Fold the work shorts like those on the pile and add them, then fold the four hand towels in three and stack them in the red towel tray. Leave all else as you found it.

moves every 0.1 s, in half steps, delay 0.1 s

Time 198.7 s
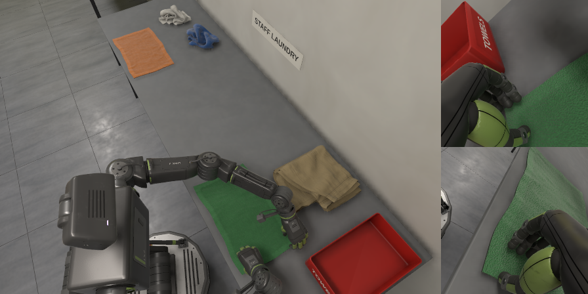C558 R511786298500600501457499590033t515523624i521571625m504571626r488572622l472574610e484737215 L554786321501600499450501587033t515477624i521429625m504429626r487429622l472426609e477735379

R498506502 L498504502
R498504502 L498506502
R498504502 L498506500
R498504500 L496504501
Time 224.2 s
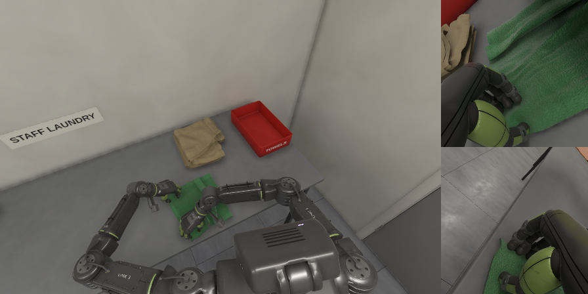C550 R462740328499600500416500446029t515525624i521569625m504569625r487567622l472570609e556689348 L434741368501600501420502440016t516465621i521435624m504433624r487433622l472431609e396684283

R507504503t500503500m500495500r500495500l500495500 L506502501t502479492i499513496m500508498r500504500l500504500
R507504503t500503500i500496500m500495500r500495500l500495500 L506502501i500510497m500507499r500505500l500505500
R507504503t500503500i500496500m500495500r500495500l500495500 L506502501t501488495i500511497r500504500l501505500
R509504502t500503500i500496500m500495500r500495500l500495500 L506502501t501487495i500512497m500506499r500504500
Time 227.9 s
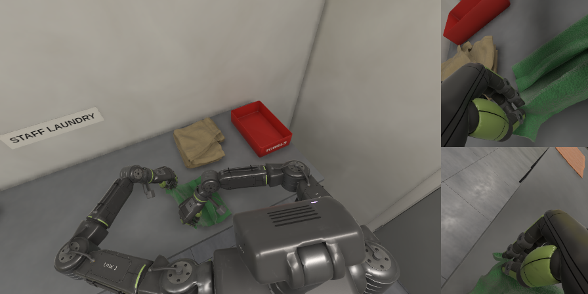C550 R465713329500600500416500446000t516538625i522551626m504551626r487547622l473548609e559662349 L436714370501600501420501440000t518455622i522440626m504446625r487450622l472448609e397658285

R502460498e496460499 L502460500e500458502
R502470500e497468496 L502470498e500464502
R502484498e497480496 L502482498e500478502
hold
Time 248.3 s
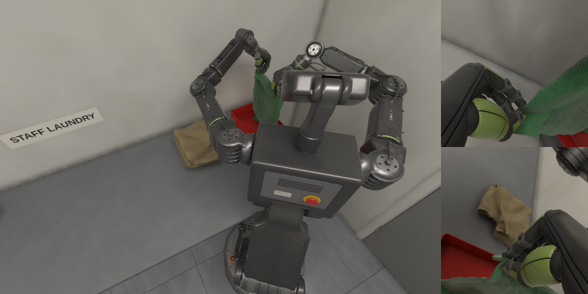C550 R562655451495599515404500473000t515538625i522551626m504551626r487547622l473548609e641621405 L546655500495599515406501466000t519455622i524441626m504447624r487451622l472449609e477636437

hold
R504496497500498500500 L501494496500498500500
R505494497 L499488496500496500500
R507490496500496500500 L497482495500494502500
R510484498500492500500 L497478495500494502500
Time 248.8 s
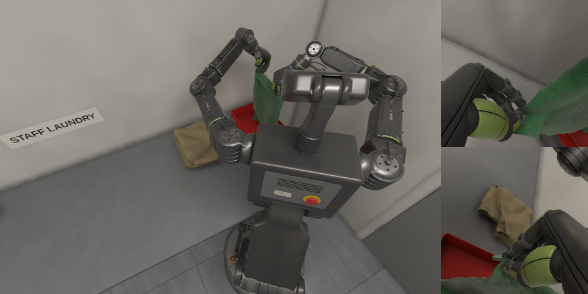C550 R562654451495599515404500471000t515538625i522551626m504551626r487547622l473548609e641621405 L546653500495599515407500464000t519455622i524441626m504447624r487451622l472449609e476635437

R508484498500490500500 L496476493500492500500t500476487
R508486498500492500500 L495476493500492500500
R508488498500494500500 L495482495500494500500
R506490499 L499486496
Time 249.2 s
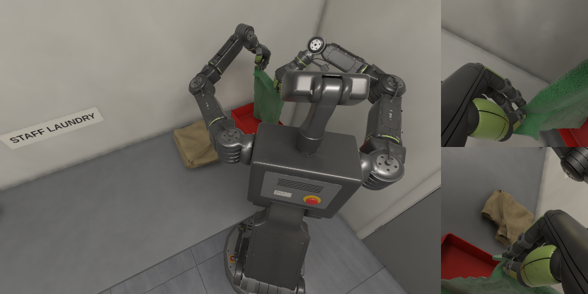C550 R564652452494599514406499466000t515538625i522551626m504551626r487547622l473548609e640621406 L544649499494599514409500459000t519455622i524441626m504447624r487451622l472449609e476633437

R504494497502498500500
hold
hold
hold
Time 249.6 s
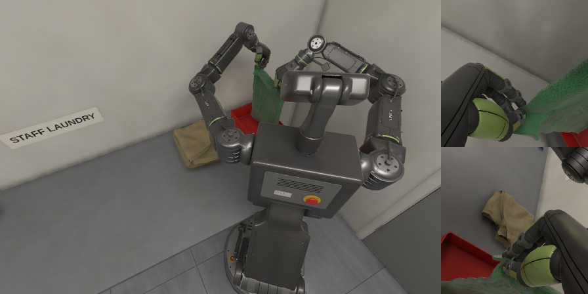C550 R564651452494599515407500464000t516538625i522551626m504551626r487547622l473548609e640621406 L544648499494599514409500458000t519455622i524441626m504447624r487451622l472449609e476633437

hold
hold
hold
hold
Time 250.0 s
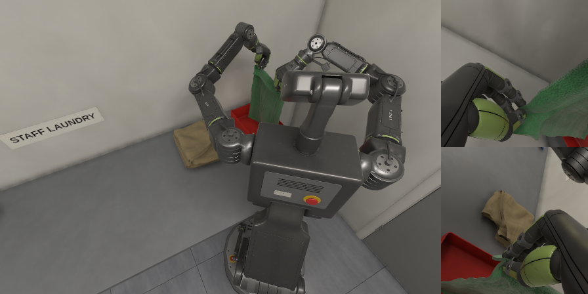C550 R564651452494599515407500464000t516538625i522551626m504551626r487547622l473548609e640621406 L544648499494599514409500458000t519455622i524441626m504447624r487451622l472449609e476633437

hold
hold
hold
hold
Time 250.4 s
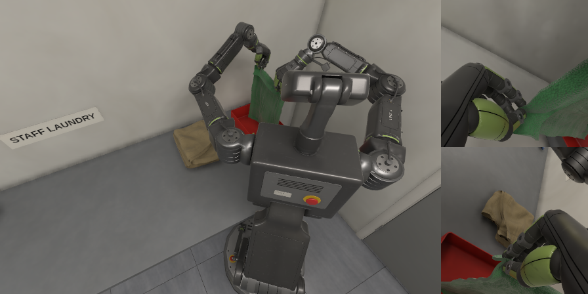C550 R564651452494599515407500464000t516538625i522551626m504551626r487547622l473548609e640621406 L544648499494599514409500458000t519455622i524441626m504447624r487451622l472449609e476633437

hold
hold
hold
hold
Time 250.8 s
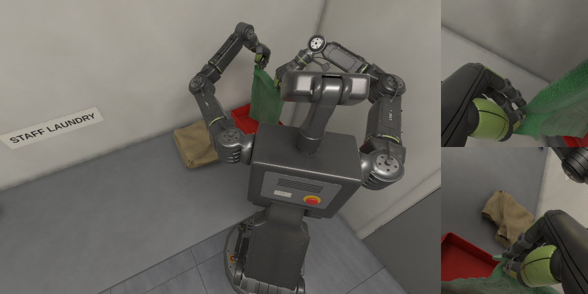C550 R564651452494599515407500464000t516538625i522551626m504551626r487547622l473548609e640621406 L544648499494599514409500458000t519455622i524441626m504447624r487451622l472449609e476633437

R502500491 L500498492502498500500
R502504487500498500500 L499498486
R503506485 L497498484500496500500
R503508485500498502500e509502496 L497498484
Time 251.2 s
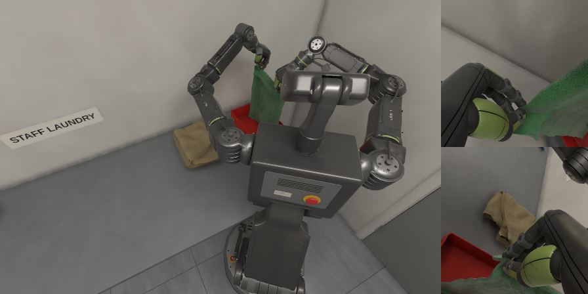C550 R564652450494599515407500464000t516538625i522551626m504551626r487547622l473548609e641621406 L544648497494599515410501457000t519455622i524441626m504447624r487451622l472449609e474633436

R501510484 L496500482500498500500
R501510484498498500500 L496502480500498500500
R498514482498496500500 L494502481500496500500
R498516482500496500500 L492504481500496500500
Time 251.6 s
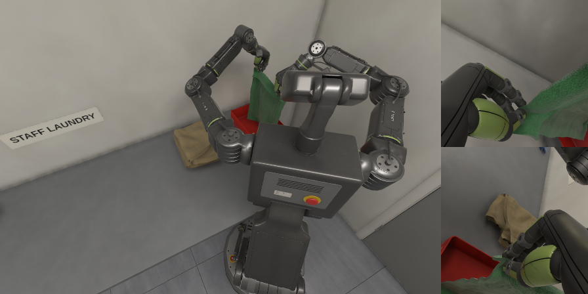C550 R564655447493599514408499462000t516538625i522551626m504551626r487547622l473548609e643622405 L542649494493599514411501455000t519455622i524441626m504447624r487451622l472449609e471634435

R496518482 L492508479
R494518483500498500500 L492510481500498500500
R493518485 L491512485
R494514489500498500500 L489512488500498502500
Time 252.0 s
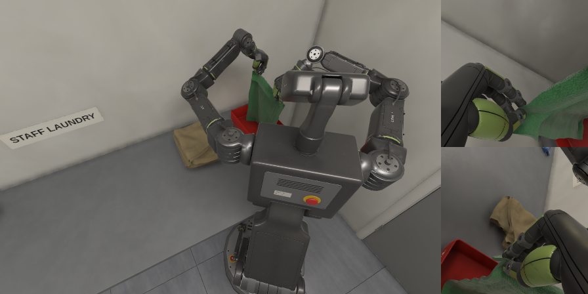C550 R562659444493599514408499460000t516538625i522551626m504551626r487547622l473548609e644625405 L540652490493599514412501453000t519455622i524441626m504447624r487451622l472449609e467636433

R492512491 L490512492
R490510492 L491514494500500500500
R491508494 L491512494
R491506496 L491510496
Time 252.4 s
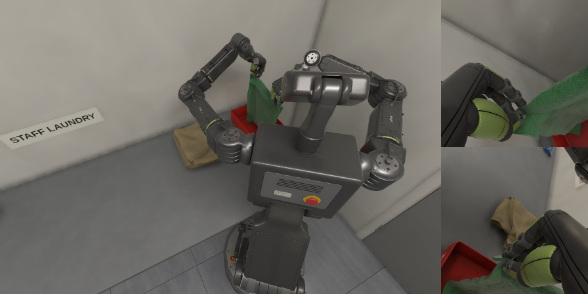C550 R560662443493599514408499460000t516538625i522551626m504551626r487547622l473548609e643626405 L538655489493599514412501453000t519455622i524441626m504447624r487451622l472449609e464638432

R491504496 L491508498
R493504497 L493508497
hold
hold
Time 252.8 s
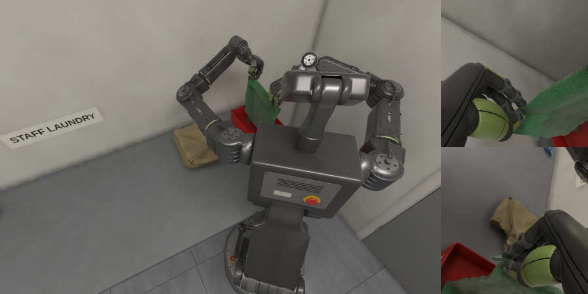C550 R558663443493599514409499460000t516538625i522551626m504551626r487547622l473548609e642626406 L536657489493599514412501453000t519455622i524441626m504447624r487451622l472449609e463639431

hold
hold
hold
hold
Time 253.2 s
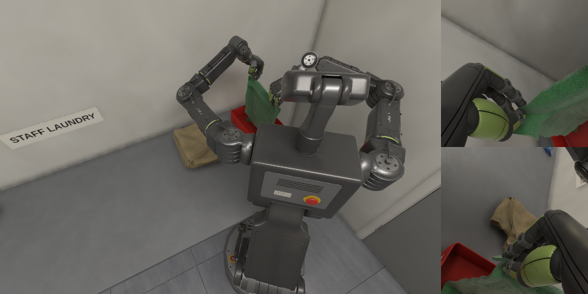C550 R558663443493599514409499460000t516538625i522551626m504551626r487547622l473548609e642626406 L536657489493599514412501453000t519455622i524441626m504447624r487451622l472449609e463639431

hold
hold
L502498498
hold
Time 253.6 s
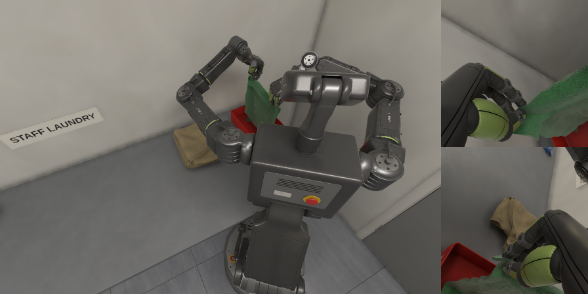C550 R558663443493599514408499460000t516538625i522551626m504551626r487547622l473548609e642626406 L536657489493599514412501453000t519455622i524441626m504447624r487451622l472449609e463639431

hold
hold
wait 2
R504494497 L504494497500502500500
R506488499 L506490499500504502500
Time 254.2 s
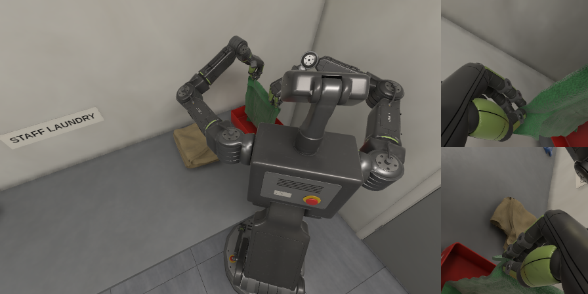C550 R558663443493599514409499460000t516538625i522551626m504551626r487547622l473548609e642626406 L536657489493599514412501453000t519455622i524441626m504447624r487451622l472449609e463639431

R510484500502500502500 L508486500500506502500
R513482502 L509486502500508502500
R515480503 L511484504500510502500
R515478503502500500500e503486495 L513482504503512504500
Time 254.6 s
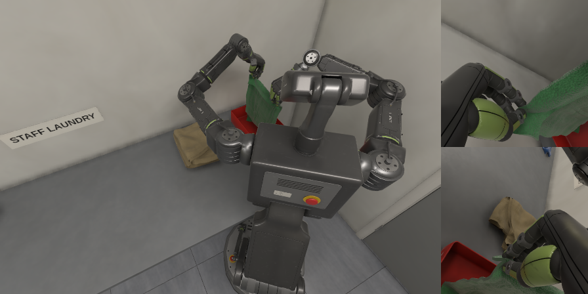C550 R560660444492599515409499460000t516538625i522551626m504551626r487547622l473548609e643625405 L538655490493599515409499458000t519455622i524441626m504447624r487451622l472449609e466638433

R517476505 L516480507503512504500
R520472506502500502500 L520478508501514504500e529482513
R522468508502500502500 L522476510501518504500
R526468509504500501500 L526474509503518505500
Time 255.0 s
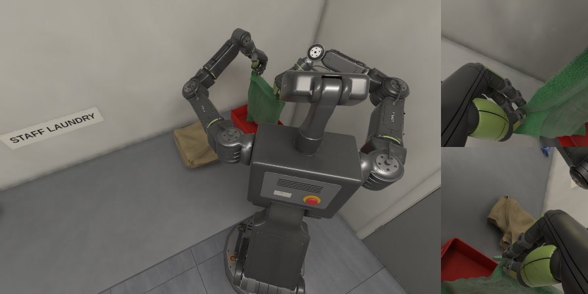C550 R563656446492598516408499460000t516538625i522551626m504551626r487547622l473548609e644623404 L541652492492598516406498466000t519455622i524441626m504447624r487451622l472449609e470635435

R527470511504500501500 L529474511503518505500
R527470511504500501500 L529476513501520506500
R527470511504498501500 L529478513501526506500t500476488
R527472511504498501500 L531480512502530508500
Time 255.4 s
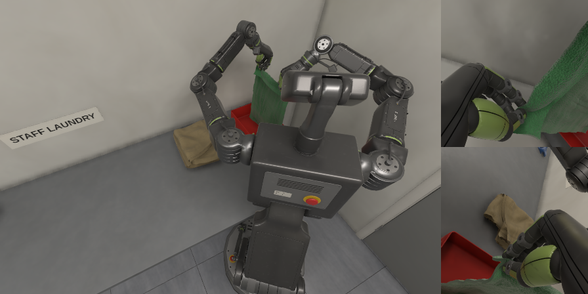C550 R569648450491598519409499460000t516538625i522551626m504551626r487547622l473548609e646620403 L547646496491598518402494483000t519455622i524441626m504447624r487451622l472449609e482630439

R525476511504498501500 L531480512504530507500i496521491
R522480510504498499500 L531482510504528507500m500508496l501501500
R520484508504498499500 L526486509502526508500t499476487
R516484507 L524488507501522506500
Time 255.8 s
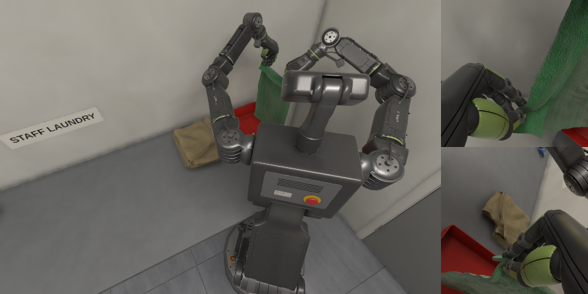C550 R574644453490597521409500458000t516539625i522551626m504551626r487547622l473548609e646619403 L553643499490597522401489502000t520455622i525441627m504448624r487451622l472449609e492626440

R515486505502498500500e498490498 L520490506501518504500m501507497
R511488504504498499500 L515492505501514504500
R509492504 L513492502503512504500t499475487r500501500
R509494502 L510494500503510504500
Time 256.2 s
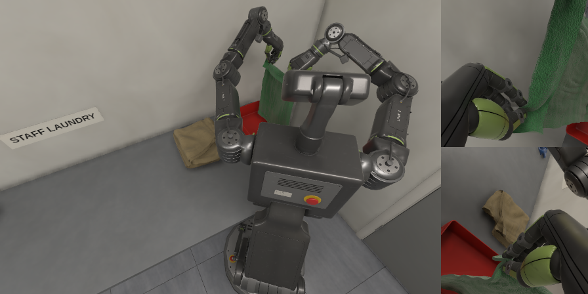C550 R577642455490597523410501457000t516539625i522551626m504551626r487547622l473548609e646617402 L557642501490597523402486516000t520455622i525441626m503449624r487451622l473449609e503621440

L506496499
Li494522491
Lm501507496
hold
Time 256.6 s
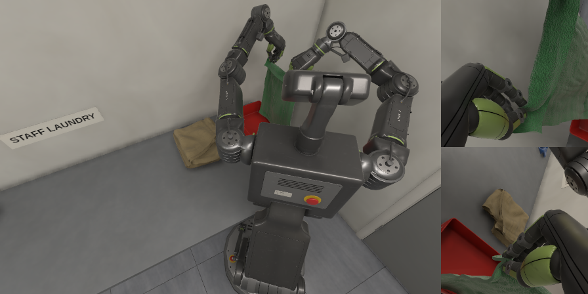C550 R578641456490597524410501457000t515539625i522551626m504551626r487547622l473548609e646617402 L559641502489596524403484521000t518454622i520440627m503449624r487452622l473449609e507619440

hold
hold
hold
hold
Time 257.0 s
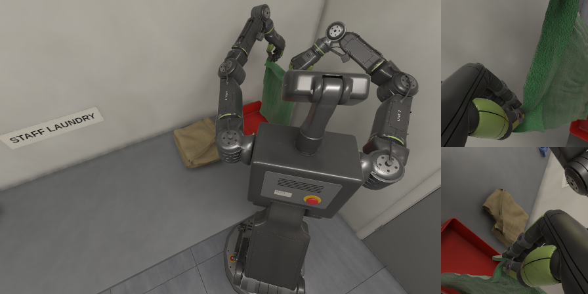C550 R578641456490597524410501457000t515539625i522551626m504551626r487547622l473548609e646617402 L559641502489596524403484521000t518454622i516439627m503449624r487452622l473449609e507619440

hold
hold
hold
hold
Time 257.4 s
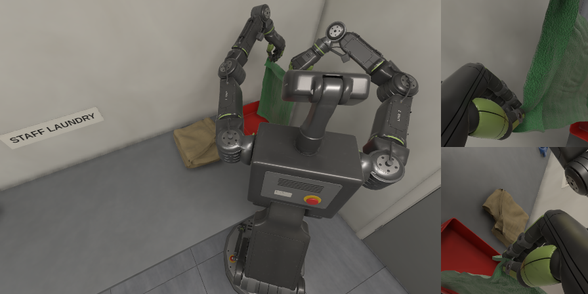C550 R578641456490597524410501457000t515539625i522551626m504551626r487547622l473548609e646617402 L559641502489596524403484520000t518454622i516439627m503449624r487452622l473449609e507619440

hold
hold
hold
hold
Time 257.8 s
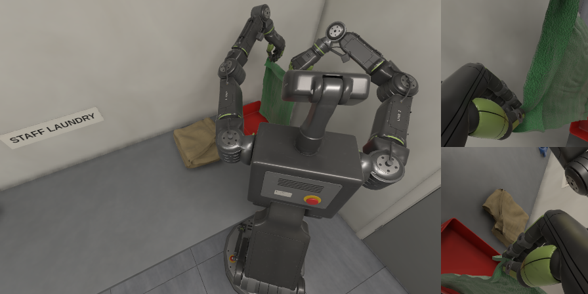C550 R578641456490597524410501457000t515539625i522551626m504551626r487547622l473548609e646617402 L559641502489596524403484520000t518454622i516439627m503449624r487452622l473449609e507619440

hold
hold
hold
hold
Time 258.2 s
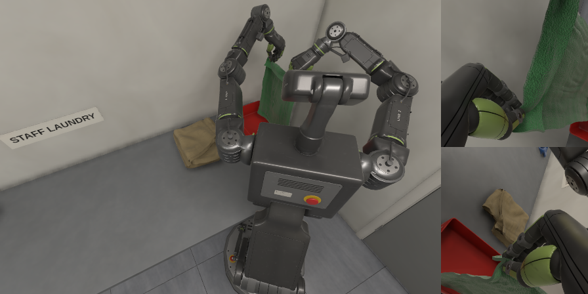C550 R578641456490597524410501457000t515539625i522551626m504551626r487547622l473548609e646617402 L559641502489596524403484520000t518454622i516439627m503449624r487452622l473449609e507619440

hold
hold
hold
hold
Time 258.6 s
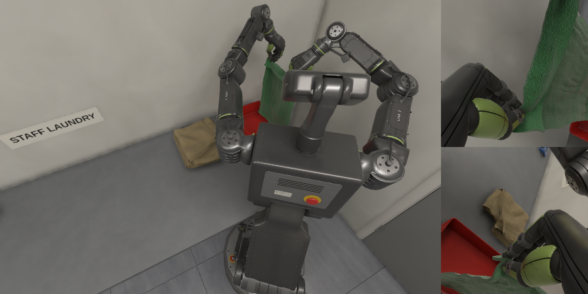C550 R578641456490597524410501457000t515539625i522551626m504551626r487547622l473548609e646617402 L559641502489596524403484520000t518454622i516439627m503449624r487452622l473449609e507619440

hold
hold
hold
R497498495 L495498493
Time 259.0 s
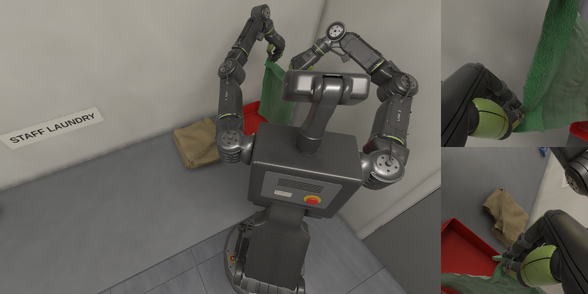C550 R578641456490597524410501457000t515539625i522551626m504551626r487547622l473548609e646617402 L559641502489596524403484520000t518454622i516439627m503449624r487452622l473449609e507619440

R474496485 L472498483
R450502475500498500500 L449504471500500498500
R446530474 L445534470
R455562478e500528508 L450564475500496498500e422556499
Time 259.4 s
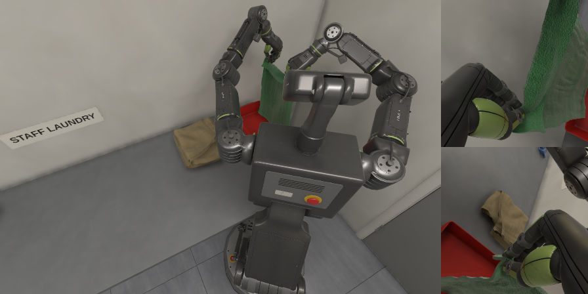C550 R571642452490597524410501456000t516539625i522551626m504551626r487547622l473548609e644618403 L552642498490596524403485520000t518454622i516439627m503449624r487452622l473449609e493625440

R459570480500498500500e500530508 L454570476500488498500e420556487
R458560476500496502500e494528509 L452562473501480496500e415552482
R458554472500496502500 L449558469501476496500
R460550475500496500500 L451552471501476494500
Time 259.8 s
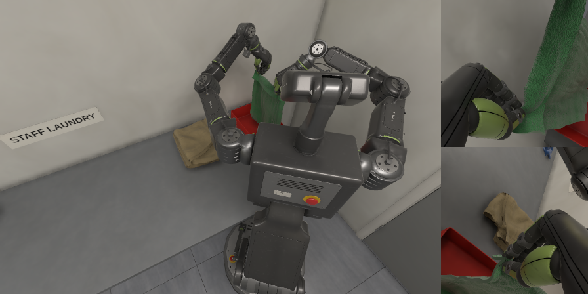C550 R561657448489597523411501455000t516539625i522551626m504551626r487547622l473548609e643624405 L541657494489597524401487510000t518454622i516440627m503449624r487452622l473450609e474637436

R467544480500494500500 L458544476503476493500
R476536484 L468536482501478496500
R488518490 L485518489500486498500
L499504494500496500500
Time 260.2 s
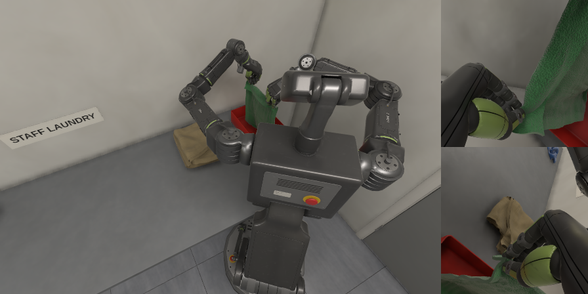C550 R554666444489597523412501452000t516539625i522551626m504551626r487547622l473548609e641629407 L532666489489597523401491493000t518454622i516440627m503449624r487452622l473450609e463643431

hold
hold
hold
hold
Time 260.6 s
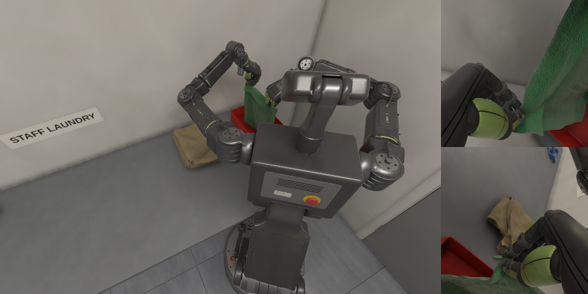C550 R555666445489597523412501452000t516539625i522551626m504551626r487547622l473548609e641629407 L533666489489597523401490493000t518454622i516440627m503449624r487452622l473450609e463643431

hold
hold
hold
hold
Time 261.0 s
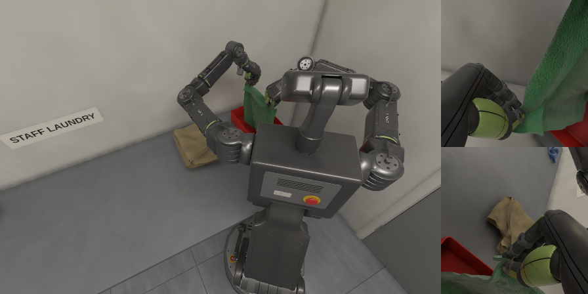C550 R554666445489597523412501452000t516539625i522551626m504551626r487547622l473548609e641628407 L532666489489597523401490492000t518454622i516440627m503449624r487452622l473450609e463643431

hold
R501498496
hold
hold
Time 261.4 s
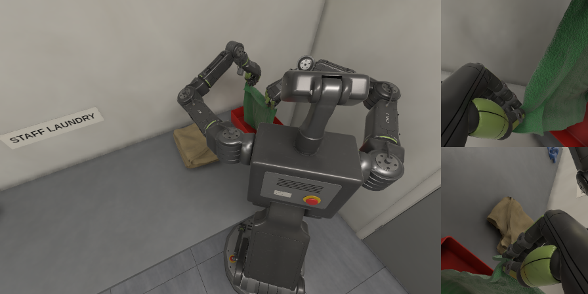C550 R554666445489597523412501452000t516539625i522551626m504551626r487547622l473548609e641628407 L532666489489597523401490493000t518454622i516440627m503449624r487452622l473450609e463643431

hold
hold
hold
hold
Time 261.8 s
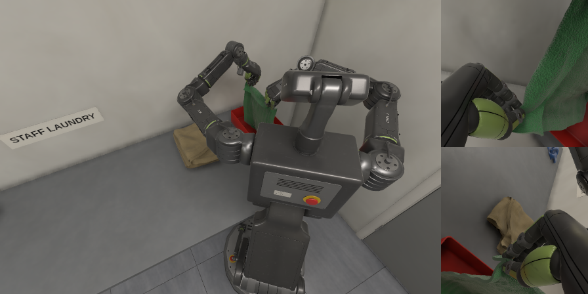C550 R554666445489597523412501452000t516539625i522551626m504551626r487547622l473548609e641629407 L532666489489597523401490493000t518454622i516440627m503449624r487452622l473450609e463643431

hold
hold
hold
hold
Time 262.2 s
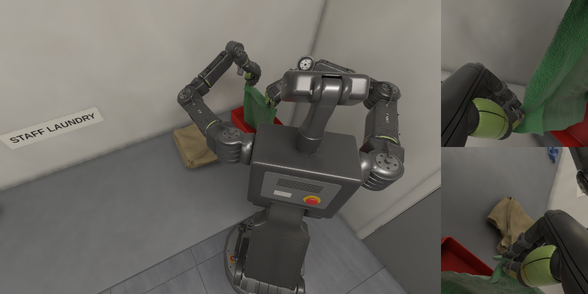C550 R554666445489597523412501452000t516539625i522551626m504551626r487547622l473548609e641629407 L532666489489597523401490493000t518454622i516440627m503449624r487452622l473450609e463643431

hold
hold
hold
hold
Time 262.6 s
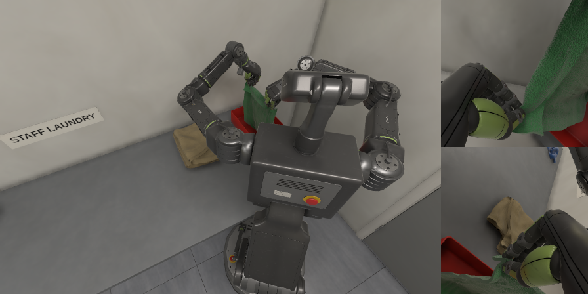C550 R554666445489597523412501452000t516539625i522551626m504551626r487547622l473548609e641629407 L532666489489597523401490493000t518454622i516440627m503449624r487452622l473450609e463643431

hold
hold
R499500496 L499498496
R490506492 L490506492500496498500
R479514486 L479512488500492498500
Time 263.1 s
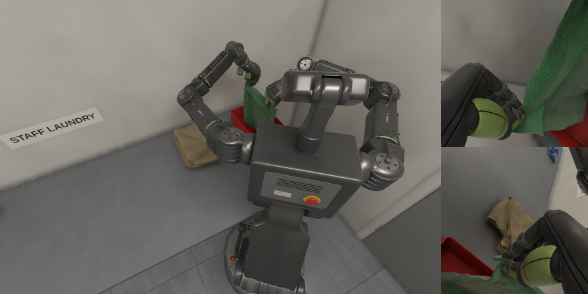C550 R553667444489597523412501452000t516539625i522551626m504551626r487547622l473548609e640629407 L532667489489597523401491491000t518454622i516440627m503449624r487452622l473450609e462643430

R474518483498500498500 L473516487500492498500
R476518484496502499500e481500508 L475518489499492496500
R479520488 L480520490499490496500
R485520489498502500500 L484520491497488496500
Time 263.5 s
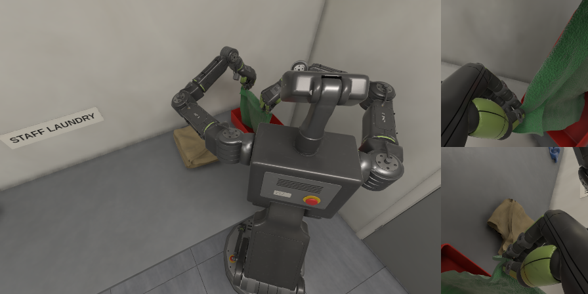C550 R548672442490597521412501453000t516539625i522551626m504551626r487547622l473548609e637629409 L526672487490597521401493485000t518454622i516440627m503449624r487452622l473450609e456646426

R490520492496502499500 L491520494497488496500
R497522495496502499500 L495522497497486496500
R509522502498502498500 L507522503499486496500
R522520508498502498500 L522520508499486496500
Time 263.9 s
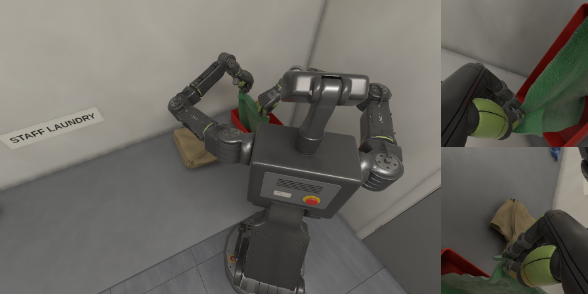C550 R547677441491598519411501454000t516539625i522551626m504551626r487547622l473548609e636632409 L525677486491598519403496475000t518454622i517440627m503449624r487452622l473450609e454648424

R533520512 L533518514499488496500
R540520514498500498500 L540520516499488496500
R538522515498500498500 L538522515499490496500e526508517
R531524514 L531524512498494498500e523508514
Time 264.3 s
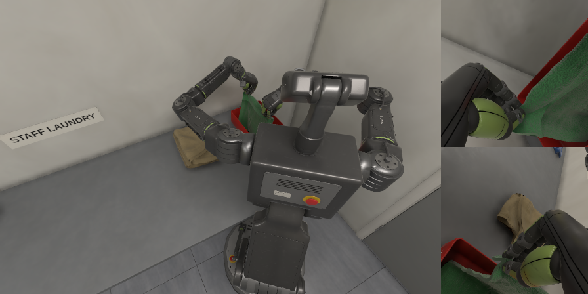C550 R553681444492598517411501455000t516539625i522551626m504551626r487547622l473548609e639635408 L532681490492598517406498467000t518454622i517440627m503449624r487452622l473450609e457650426

R529526511498500498500 L529524511500494498500e523508514
R526524509 L524526509500494498500
R524524507498500500500 L524524507500494498500
R522522508 L520522508
